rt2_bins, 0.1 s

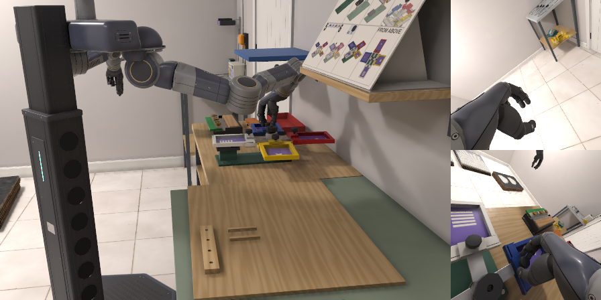R 551 -316 108, 0 1 -100, 18 98 0, 22, tips 15 28 125, 24 65 125, 6 65 125, -10 40 66, -21 39 59. L 468 493 154, -1 0 -100, -58 -82 1, 34, tips 15 -22 124, 24 -71 125, 6 -71 125, -10 -41 66, -21 -39 60. Base. Camera -731 -1259 517, 71 64 -31, 67 -75 -2

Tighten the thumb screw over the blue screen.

0 128 128 128 128 128 128 243 129 131 127 127 126 128 128 126 127 128 128 126 129 128 127 128 128 128 128 128 128 164 128 128 128 128 128 128 128 128 128 128 128 128 128 128 128 128 128 128
